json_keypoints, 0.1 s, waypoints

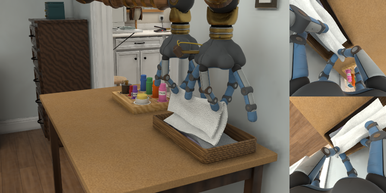R 689 -291 147, 0 0 -100, 98 18 0, 3, tips 0 -4 178, 115 0 177, 0 18 178, -116 0 177. L 687 -89 145, 0 0 -100, -98 -19 0, 3, tips 0 13 175, 116 0 177, 0 -10 173, -115 0 177. Base. Camera 162 -975 408, 40 88 -27, 91 -41 0
{"right": {"points": [688.2, -291.6, 266.9, 677.4, -293.1, 146.8, 699.7, -289.1, 146.9], "thumb": [0.0, -4.0, 178.5], "index": [115.0, 0.4, 176.6], "middle": [-0.3, 18.2, 177.7], "ring": [-115.7, 0.1, 176.5]}, "left": {"points": [686.7, -89.4, 264.8, 675.6, -91.2, 144.8, 698.6, -86.8, 144.8], "thumb": [0.0, 12.9, 174.9], "index": [115.8, -0.2, 176.7], "middle": [0.2, -10.1, 173.2], "ring": [-115.1, -0.1, 177.2]}, "base": [0.0, 0.0, 0.000]}

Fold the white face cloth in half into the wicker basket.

{"right": {"points": [678.5, -298.1, 264.1, 668.3, -299.9, 144.1, 688.0, -296.3, 144.1], "thumb": [0.0, 9.9, 169.6], "index": [115.7, 0.3, 176.5], "middle": [0.1, -1.2, 167.1], "ring": [-115.6, 0.1, 176.6]}, "left": {"points": [675.0, -96.3, 261.8, 665.0, -98.1, 141.8, 684.7, -94.6, 141.8], "thumb": [0.0, 6.0, 170.9], "index": [115.8, -0.2, 177.0], "middle": [0.1, -1.1, 167.8], "ring": [-116.9, -0.1, 176.9]}, "base": [0.0, -0.4, 0.000]}
